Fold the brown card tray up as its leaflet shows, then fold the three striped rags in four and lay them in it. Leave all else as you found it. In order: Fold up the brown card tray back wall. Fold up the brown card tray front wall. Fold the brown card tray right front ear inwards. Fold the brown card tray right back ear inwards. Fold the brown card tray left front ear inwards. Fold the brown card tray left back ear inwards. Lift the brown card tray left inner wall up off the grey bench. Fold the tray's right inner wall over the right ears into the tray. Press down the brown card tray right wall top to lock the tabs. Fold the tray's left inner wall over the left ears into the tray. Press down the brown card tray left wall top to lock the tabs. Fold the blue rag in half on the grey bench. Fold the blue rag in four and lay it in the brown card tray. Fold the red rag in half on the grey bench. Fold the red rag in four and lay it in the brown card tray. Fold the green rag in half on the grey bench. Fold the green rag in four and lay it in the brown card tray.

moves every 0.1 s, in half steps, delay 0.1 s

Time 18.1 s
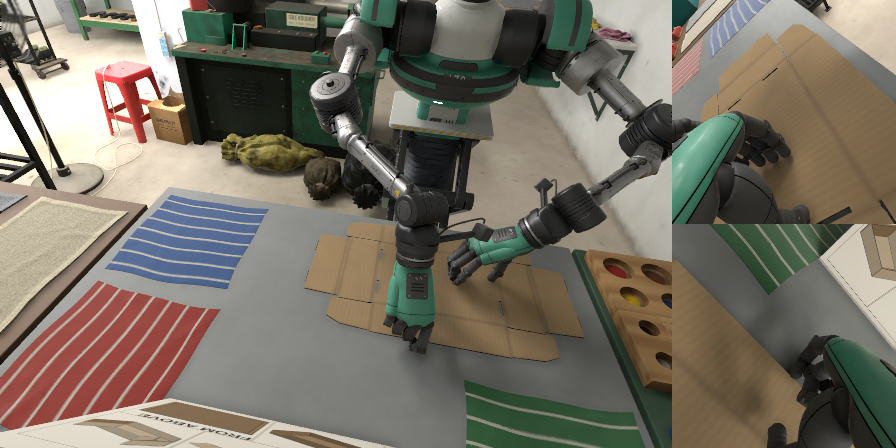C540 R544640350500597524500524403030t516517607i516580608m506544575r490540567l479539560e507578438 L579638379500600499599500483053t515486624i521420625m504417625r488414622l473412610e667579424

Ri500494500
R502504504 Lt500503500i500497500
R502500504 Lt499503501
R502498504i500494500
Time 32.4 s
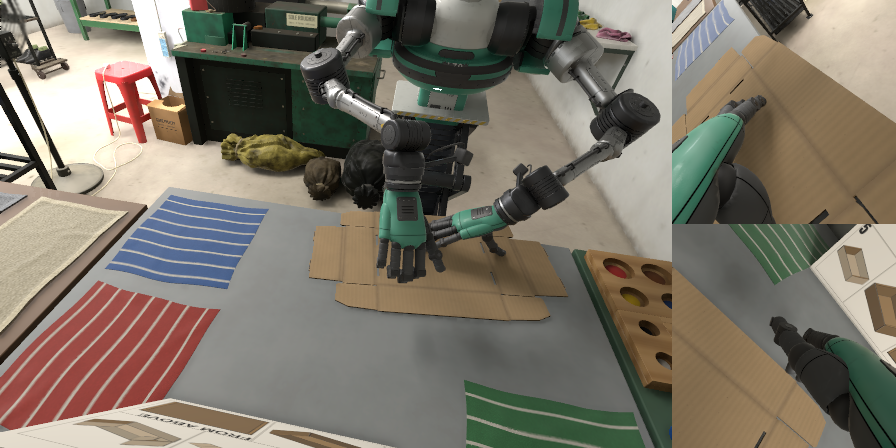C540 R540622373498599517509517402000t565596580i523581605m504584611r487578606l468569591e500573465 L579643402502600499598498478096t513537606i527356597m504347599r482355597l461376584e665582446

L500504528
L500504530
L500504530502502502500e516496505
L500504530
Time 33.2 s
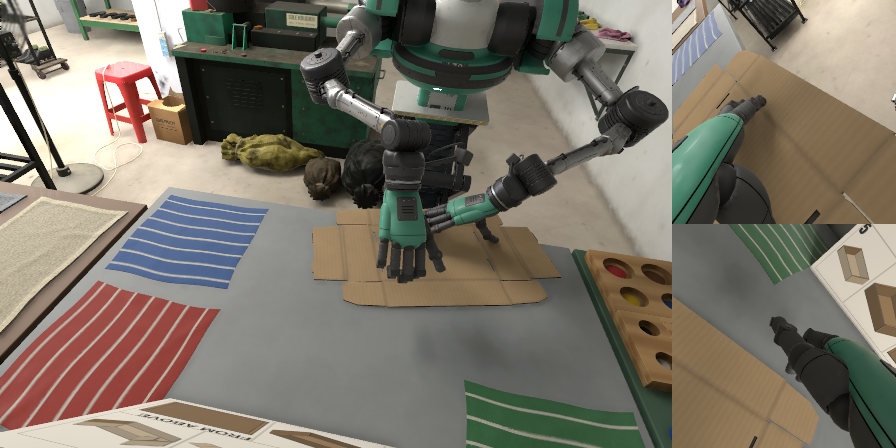C540 R540622373498599517509517402000t565596580i523581605m504584611r487578606l468569591e500573465 L578643412502600499597498477096t513537606i527356597m504347599r482355597l461376584e670582448

hold
L502506502502500500500
L502506502500500498500
L500506502500498498500
L500506502500498498500
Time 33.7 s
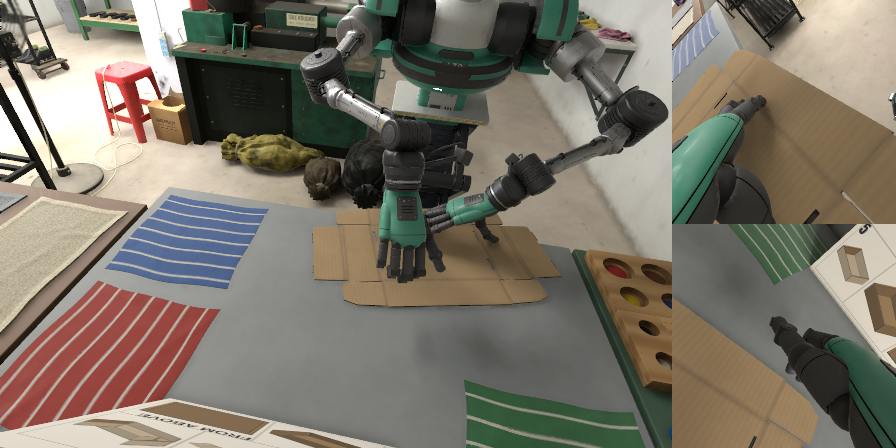C540 R540622373498599517509517402000t565596580i523581605m504584611r487578606l468569591e500573465 L578644412504600499597496477096t513537606i527356597m504346598r482355597l461376584e670581447

Lm500501501
L502506502m499501502
Lm499502503
Lm499503504
Lm499504505
L502506502500500500500
L504506506500504498500
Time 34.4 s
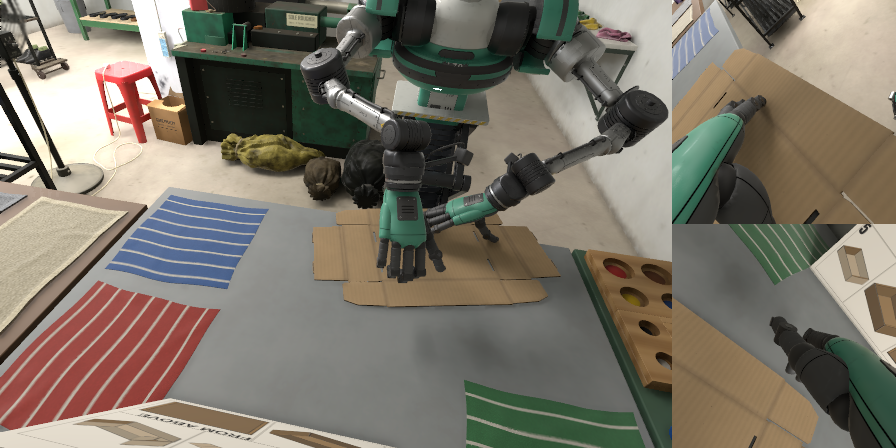C540 R540622373498599517509517402000t565596580i523581605m504584611r487578606l468569591e500573465 L578644412504600499597496477096t513537606i527356597m504346599r482355597l461376584e670582447

L503506508500506498500
L503506510502508498500
L505508510502508498500
L505508510500508498500
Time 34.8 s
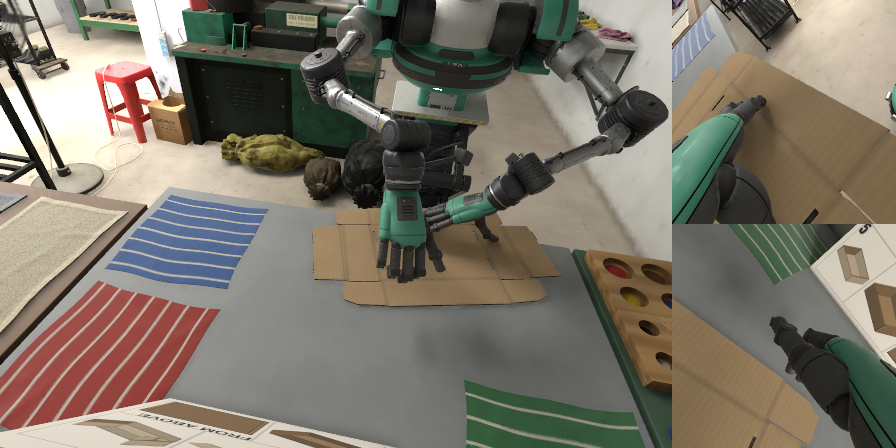C540 R540622373498599517509517402000t565596580i523581605m504584611r487578606l468569591e500573465 L579644413504600499596496473096t515537606i527356597m501346599r482355597l461376584e669582447

L505508508500506498500
hold
hold
hold
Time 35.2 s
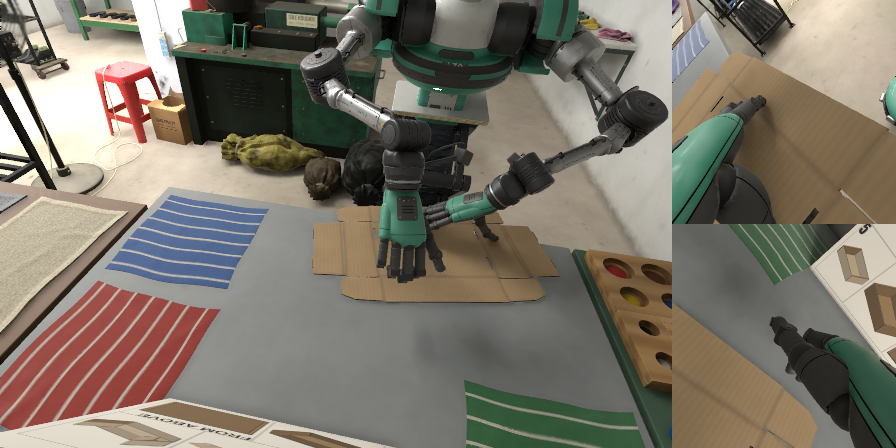C540 R540622373498599517509517402000t565596580i523581605m504584611r487578606l468569591e500573465 L579644414504600498595496470096t515537606i527356597m500346599r482355597l461376584e670582448

L504506506500504498500
L505506508500508498500
L505508508500510500500
L505508508500510500500
L505506508502510498500
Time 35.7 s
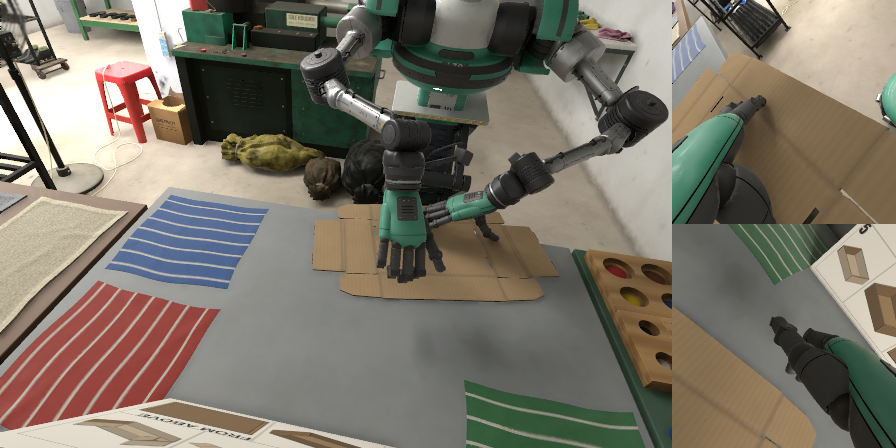C540 R540622373498599517509517402000t565596580i523581605m504584611r487578606l468569591e500573465 L579644415503600498594496467096t515537606i527356597m500346599r482355597l461376584e670582448

L505506508502510498500
L503506508500508498500
L503506508500508498500
L505506508500510498500
